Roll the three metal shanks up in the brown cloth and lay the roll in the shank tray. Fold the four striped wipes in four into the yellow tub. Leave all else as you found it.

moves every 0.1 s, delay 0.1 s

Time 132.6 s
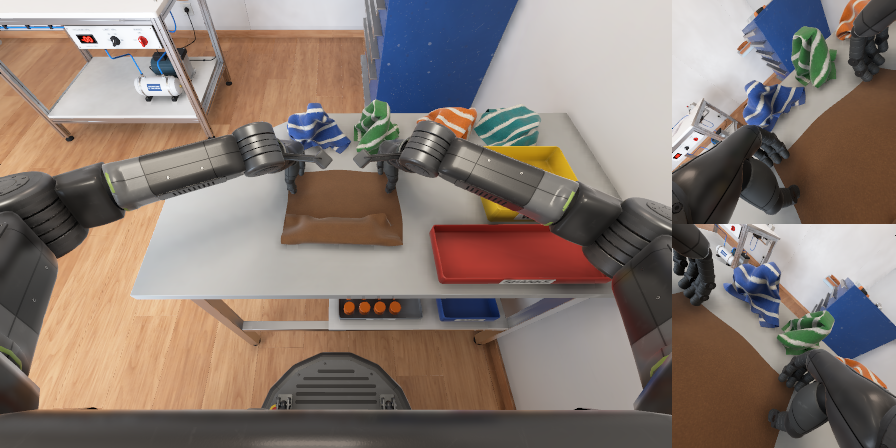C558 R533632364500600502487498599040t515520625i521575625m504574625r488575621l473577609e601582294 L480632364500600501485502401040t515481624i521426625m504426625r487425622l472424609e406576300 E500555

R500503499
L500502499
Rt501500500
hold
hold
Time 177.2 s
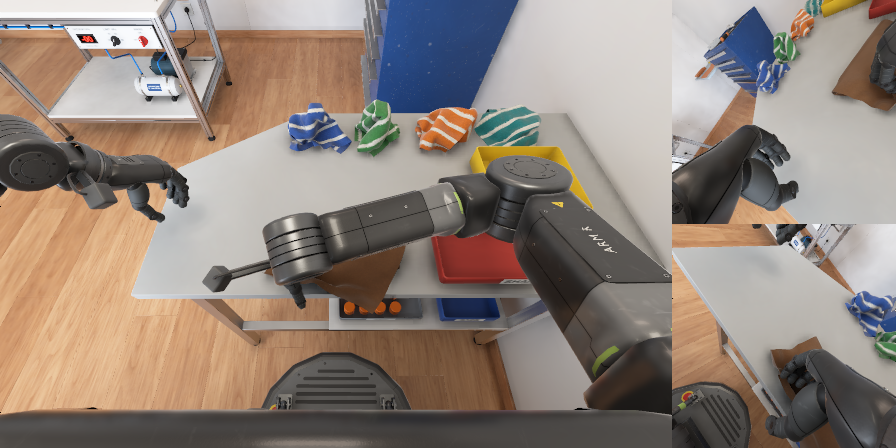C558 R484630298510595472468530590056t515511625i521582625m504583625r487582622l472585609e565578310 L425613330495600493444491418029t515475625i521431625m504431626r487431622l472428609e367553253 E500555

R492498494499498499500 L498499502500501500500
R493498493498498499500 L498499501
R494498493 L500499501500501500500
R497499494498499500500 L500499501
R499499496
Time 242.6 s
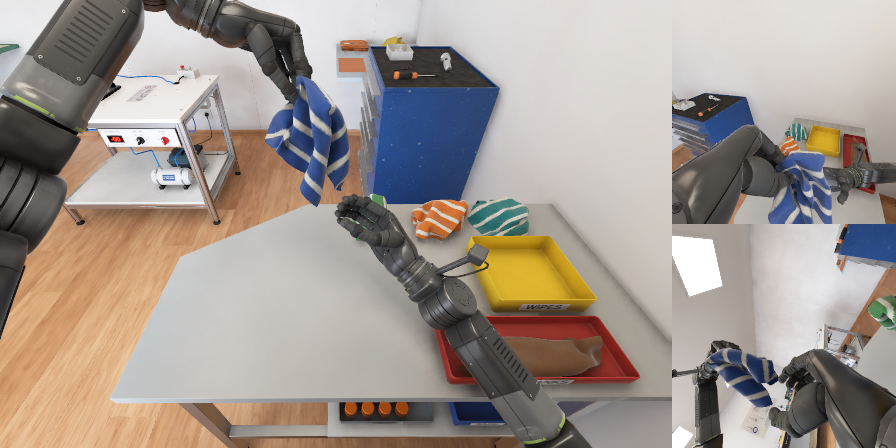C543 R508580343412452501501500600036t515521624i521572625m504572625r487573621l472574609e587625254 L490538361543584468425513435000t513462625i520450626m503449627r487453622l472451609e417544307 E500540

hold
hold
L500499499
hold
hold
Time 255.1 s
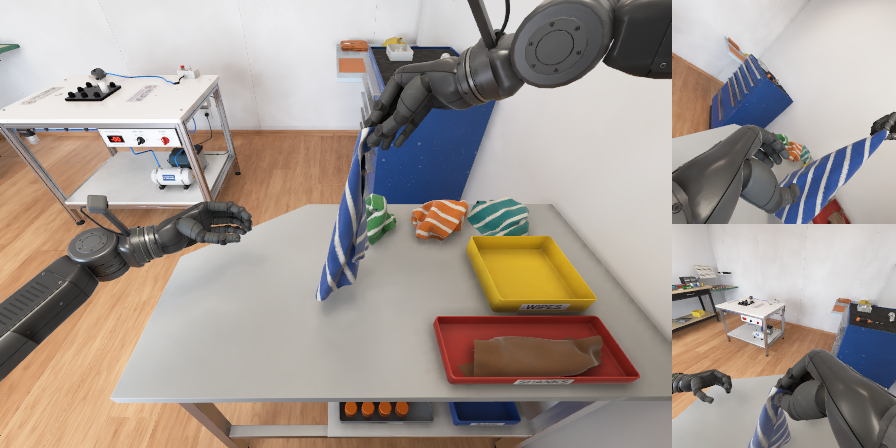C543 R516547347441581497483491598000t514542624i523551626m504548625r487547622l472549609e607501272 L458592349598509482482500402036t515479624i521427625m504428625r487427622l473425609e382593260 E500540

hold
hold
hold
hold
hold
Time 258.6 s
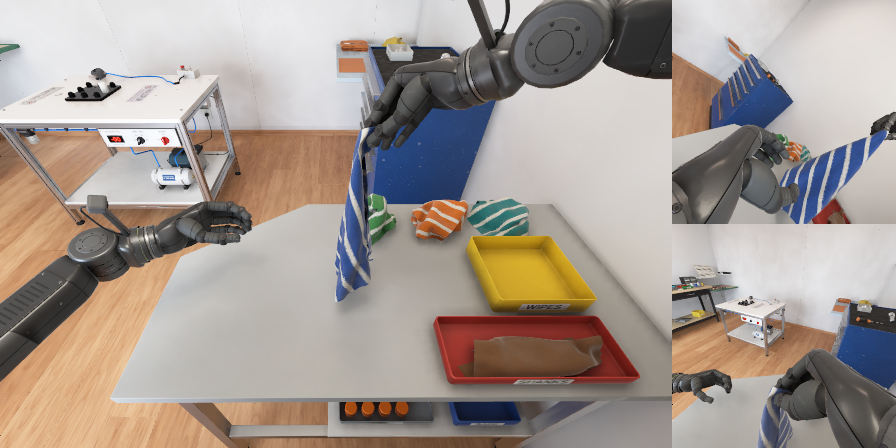C543 R516547347441581497483491598000t514542624i523551626m504548625r487547622l472549609e607501272 L458592349598509482482500402036t515479624i521427625m504428625r487427622l473425609e382593260 E500540

hold
hold
hold
hold
hold
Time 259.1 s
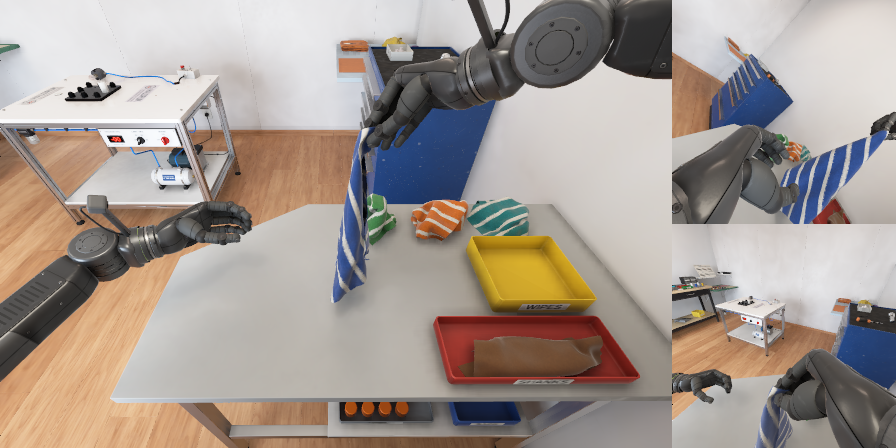C543 R516547347441581497483491598000t514542624i523551626m504548625r487547622l472549609e607501272 L458592349598509482482500402036t515479624i521427625m504428625r487427622l473425609e382593260 E500540

hold
hold
hold
hold
hold
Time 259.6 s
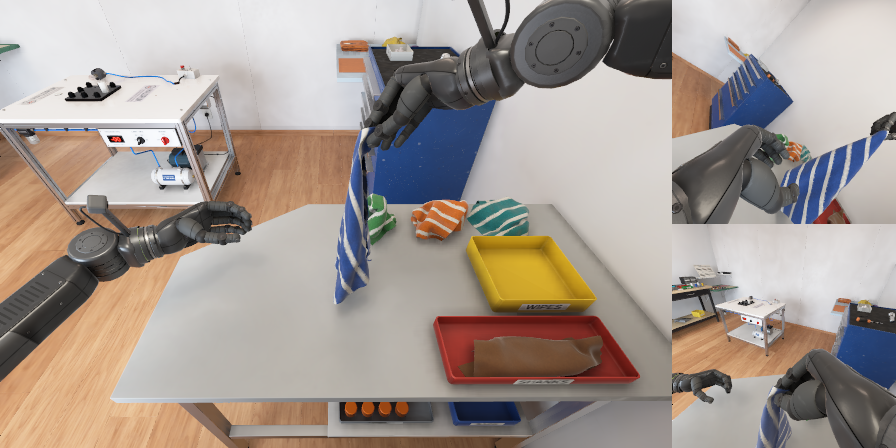C543 R516547347441581497483491598000t514542624i523551626m504548625r487547622l472549609e607501272 L458592349598509482482500402036t515479624i521427625m504428625r487427622l473425609e382593260 E500540

hold
hold
hold
hold
hold
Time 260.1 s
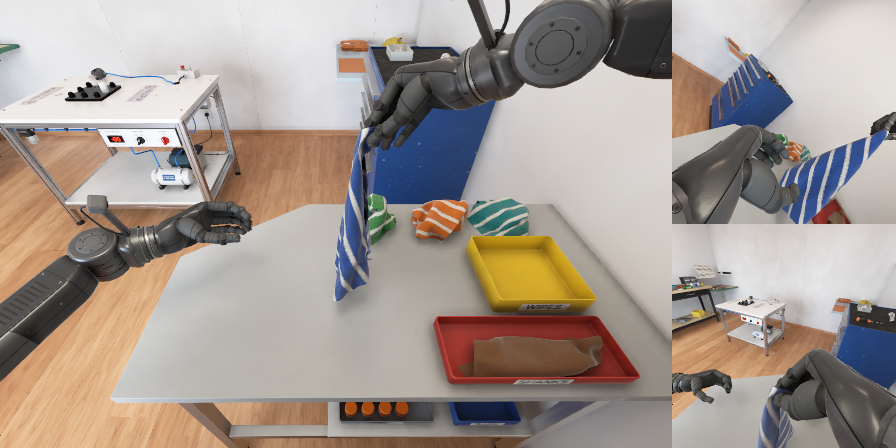C543 R516547347441581497483491598000t514542624i523551626m504548625r487547622l472549609e607501272 L458592349598509482482500402036t515479624i521427625m504428625r487427622l473425609e382593260 E500540

hold
hold
hold
hold
hold
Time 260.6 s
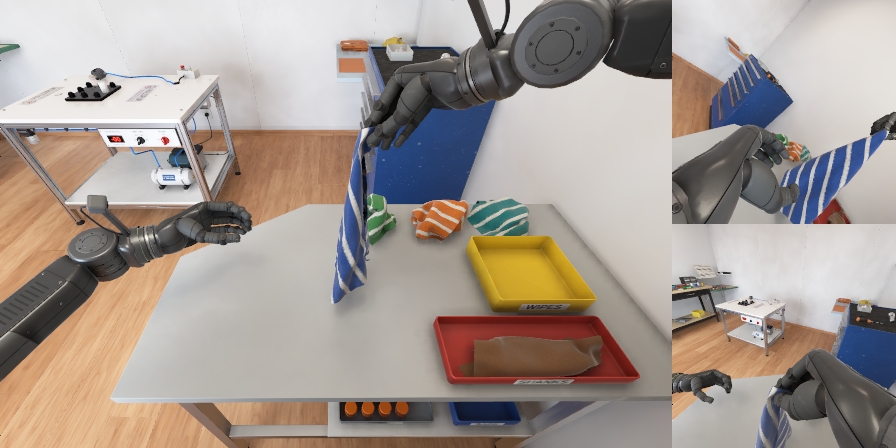C543 R516547347441581497483491598000t514542624i523551626m504548625r487547622l472549609e607501272 L458592349598509482482500402036t515479624i521427625m504428625r487427622l473425609e382593260 E500540

hold
hold
hold
hold
hold
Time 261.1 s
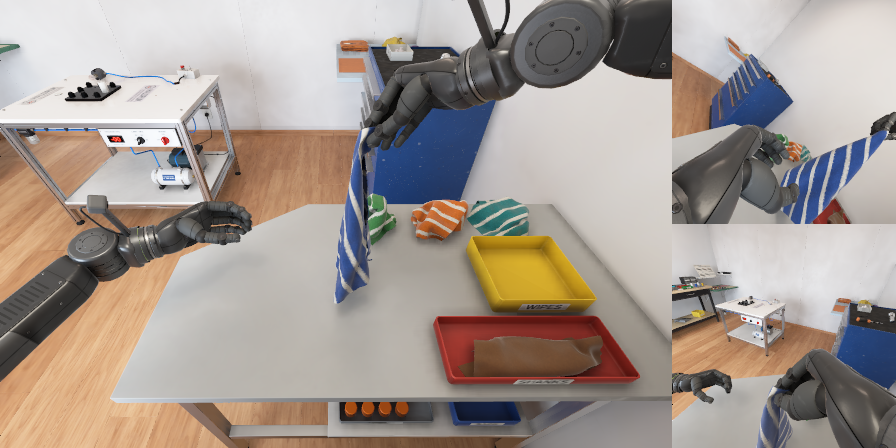C543 R516547347441581497483491598000t514542624i523551626m504548625r487547622l472549609e607501272 L458592349598509482482500402036t515479624i521427625m504428625r487427622l473425609e382593260 E500540

hold
hold
hold
hold
hold
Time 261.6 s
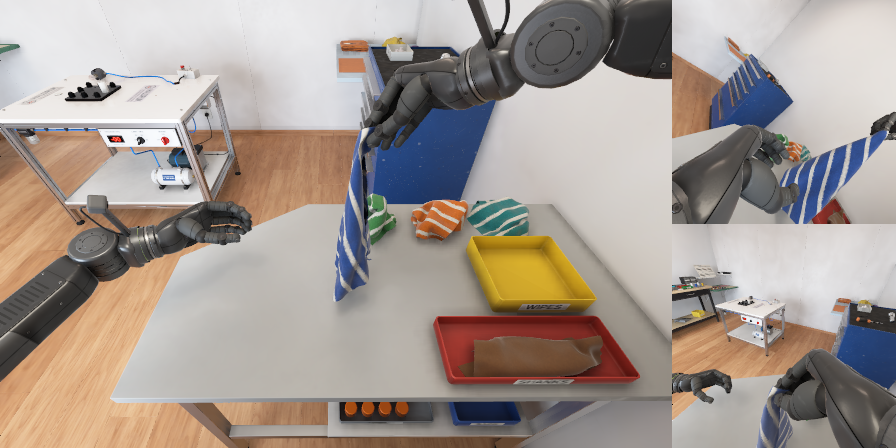C543 R516547347441581497483491598000t514542624i523551626m504548625r487547622l472549609e607501272 L458592349598509482482500402036t515479624i521427625m504428625r487427622l473425609e382593260 E500540

hold
hold
hold
hold
hold
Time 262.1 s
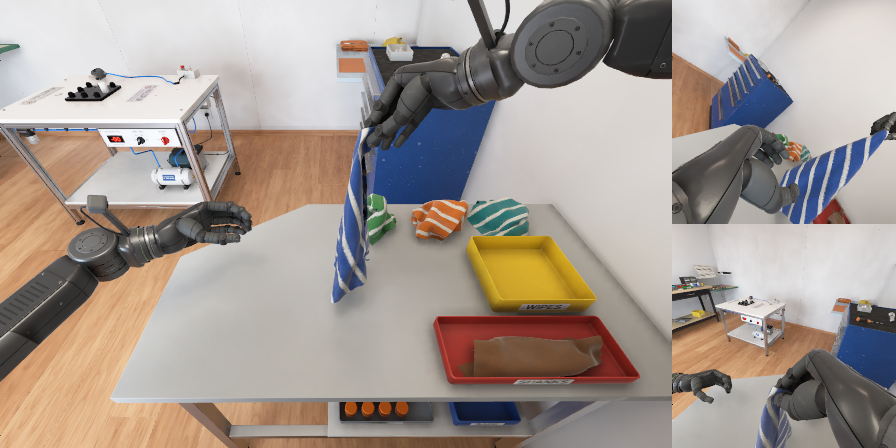C543 R516547347441581497483491598000t514542624i523551626m504548625r487547622l472549609e607501272 L458592349598509482482500402036t515479624i521427625m504428625r487427622l473425609e382593260 E500540

hold
hold
hold
hold
hold
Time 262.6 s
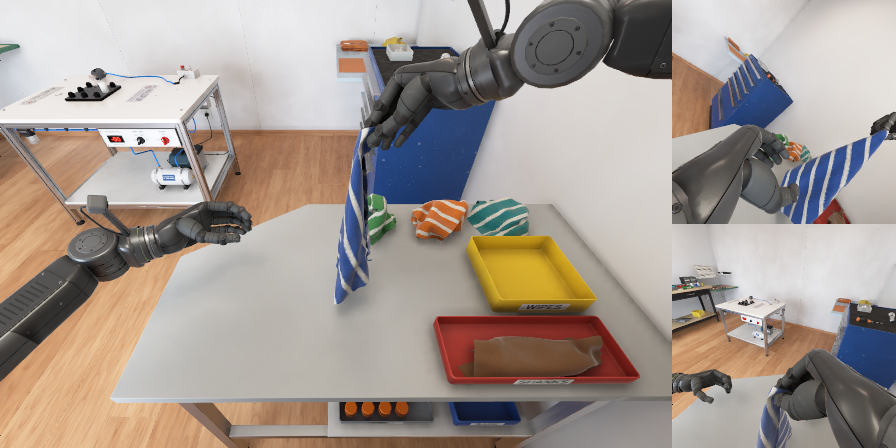C543 R516547347441581497483491598000t514542624i523551626m504548625r487547622l472549609e607501272 L458592349598509482482500402036t515479624i521427625m504428625r487427622l473425609e382593260 E500540

hold
hold
hold
hold
hold
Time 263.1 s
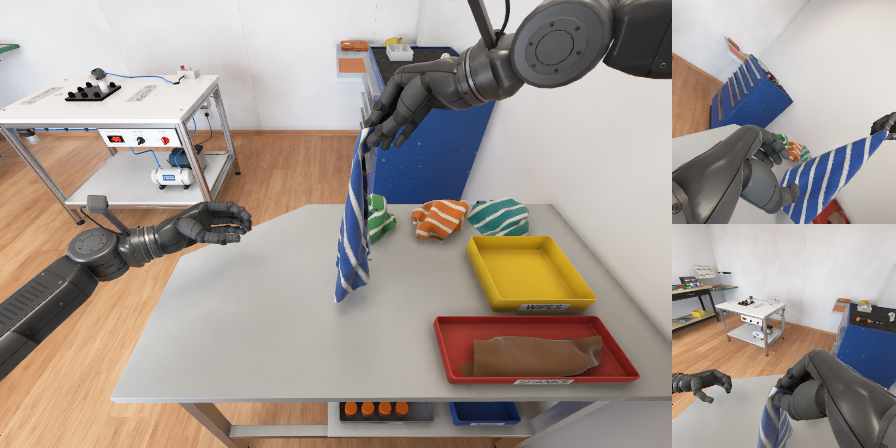C543 R516547347441581497483491598000t514542624i523551626m504548625r487547622l472549609e607501272 L458592349598509482482500402036t515479624i521427625m504428625r487427622l473425609e382593260 E500540

hold
hold
hold
hold
hold
hold
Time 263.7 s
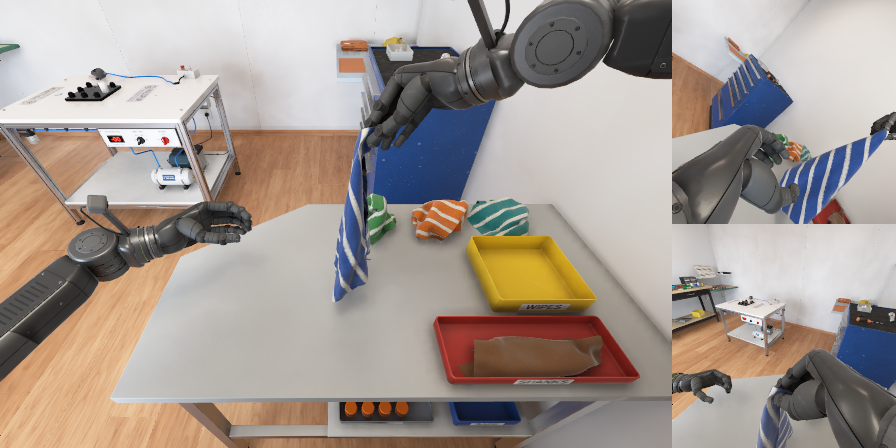C543 R516547347441581497483491598000t514542624i523551626m504548625r487547622l472549609e607501272 L458592349598509482482500402036t515479624i521427625m504428625r487427622l473425609e382593260 E500540

hold
hold
hold
hold
hold
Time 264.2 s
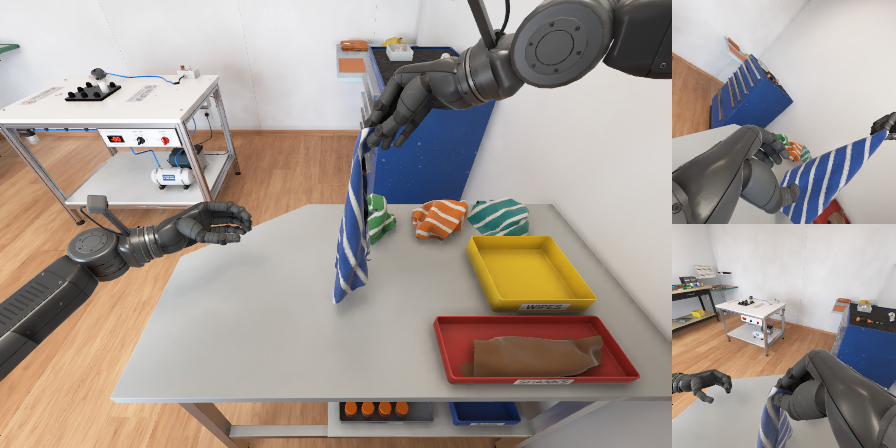C543 R516547347441581497483491598000t514542624i523551626m504548625r487547622l472549609e607501272 L458592349598509482482500402036t515479624i521427625m504428625r487427622l473425609e382593260 E500540

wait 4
R500498499501499498500
R500498499501498495500e499502504
R500499500501497493500
R501499501501497492500
R501499501502497490500
R500499500502496489500
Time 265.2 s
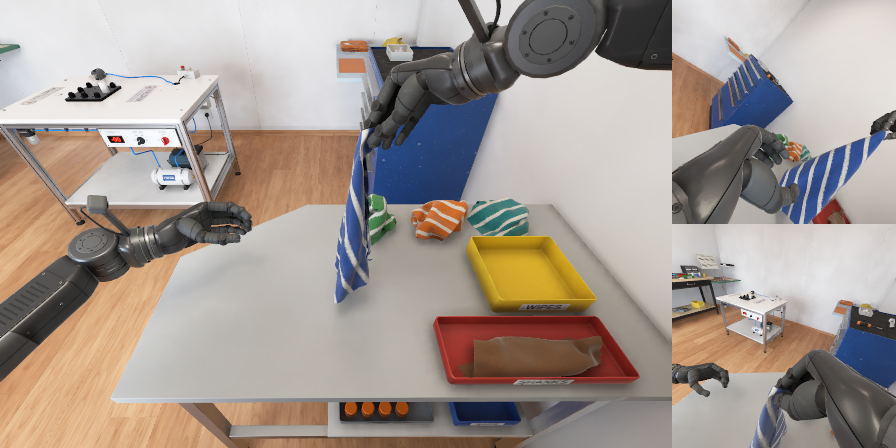C543 R516547348447585496480492598000t514542624i523551626m504548625r487547622l472549609e605502273 L458592349598509482482500402036t515479624i521427625m504428625r487427622l473425609e382594260 E500540

R500499501503495488500
R500499501503495487500
R500499501504495485500
R500499501504494484500
R500499501505494484500
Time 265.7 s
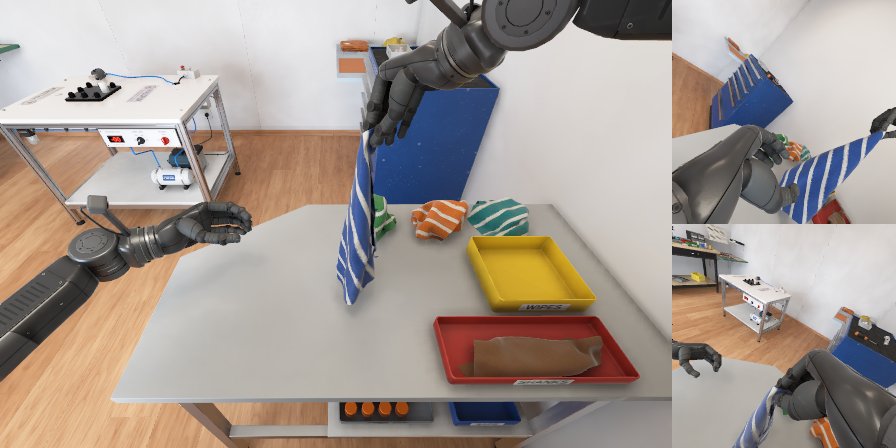C543 R517548349469595497470493595000t514542624i523551626m504548625r487547622l472549609e599499275 L458593349598509482482500402036t515479624i521427625m504428625r487427622l473425609e382594260 E500540

R500500501505493484500
R501500501506493484500
R501500501507493484500e487495503
R500500501508493483500e488497504
R500501500508493483500
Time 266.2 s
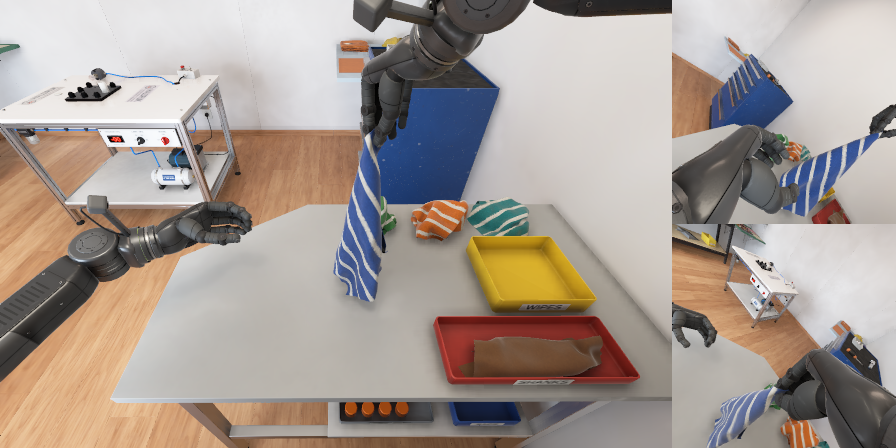C543 R518548350497600504457495590000t514542624i523551626m504548625r487547622l472549609e592495277 L458593349598509482482500402036t515479624i521427625m504428625r487427622l473425609e382594260 E500540

R501501500508493484500
R501501500509493484500
R501502500509492484500e488495500
R501502500510492484500e492499503
R501501500510493485500
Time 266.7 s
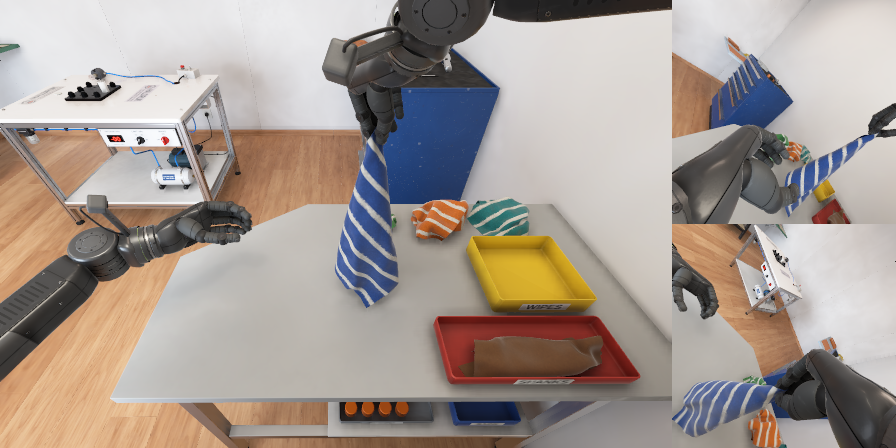C543 R519549351522596518446496584000t514543624i523552626m504548625r487547622l472549609e585492278 L458592349598509482482500402036t515479624i521427625m504428625r487427622l473425609e382593260 E500540

R502501500510493486500
R501502499510493487500e494498501
R501502499510493487500e498502504
R502502500509493488500
R502502500509494489500
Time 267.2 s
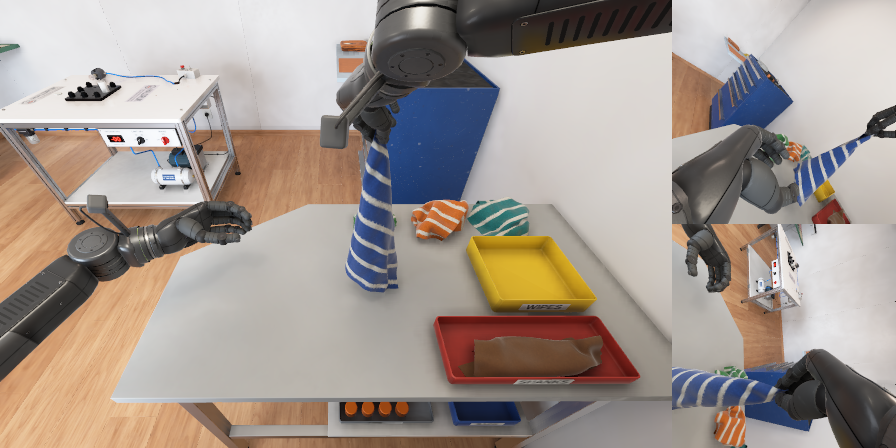C543 R520550353543581540434498575000t514543624i523552626m504548625r487547622l472549609e583491279 L459592349598509482482500402036t515479624i521427625m504428625r487427622l473425609e382593260 E500540

R502501500509495490500
R501501499509495491500
R502501499507495492500e501503503
R502501499506495493500e505507507
R503501500506497495500
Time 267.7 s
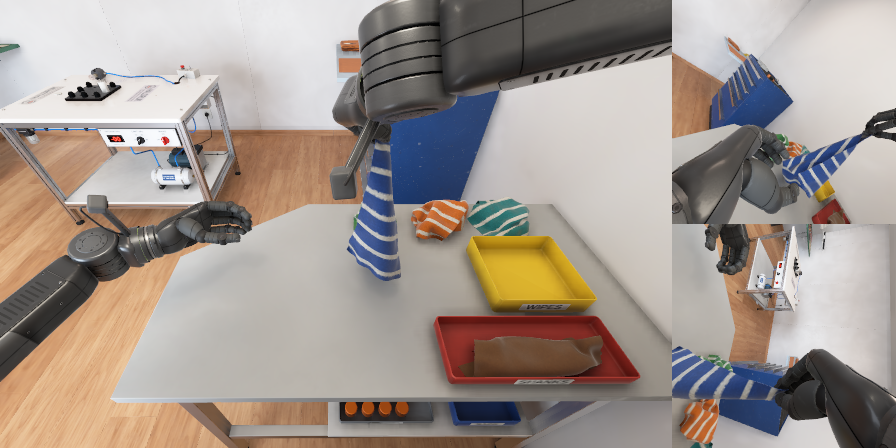C543 R520550354551566556427500568000t514543624i523552626m504548625r487547622l472549609e581491279 L459592349598509482482500402036t515479624i521427625m504428625r487427622l473425609e382593260 E500540

R502500500505498496500
R501500499
R501499499501499499500
hold
hold
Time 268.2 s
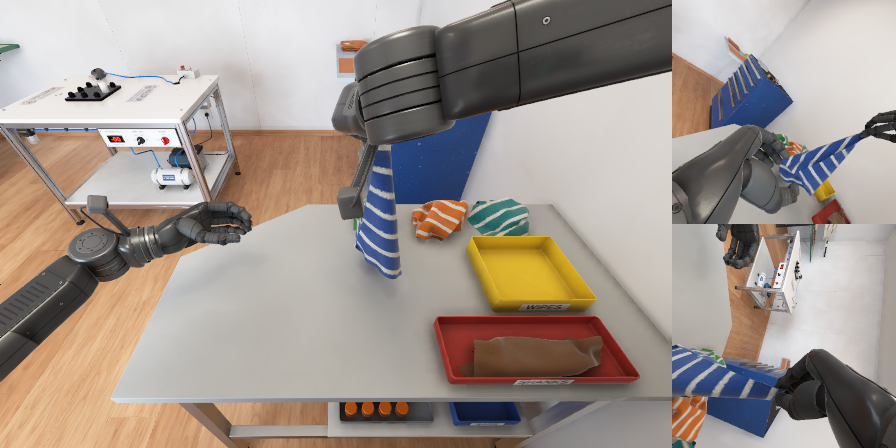C543 R520551354553559561424500565000t514543624i523552626m504548625r487547622l472549609e581492280 L459593349598509482482500402036t515479624i521427625m504428625r487427622l473425609e382593260 E500540

R501499499
hold
hold
hold
hold
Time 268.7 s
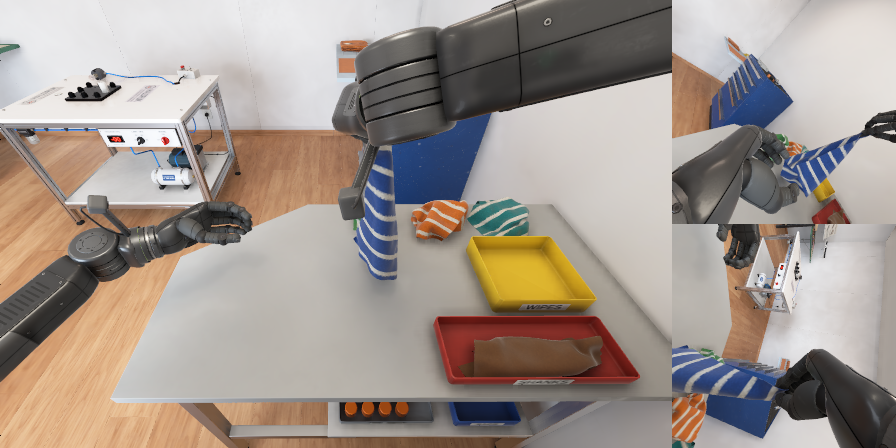C543 R520551354553559562424500565000t514543624i523552626m504548625r487547622l472549609e581492280 L459593349598509482482500402036t515479624i521427625m504428625r487427622l473425609e382593260 E500540

hold
hold
hold
hold
hold
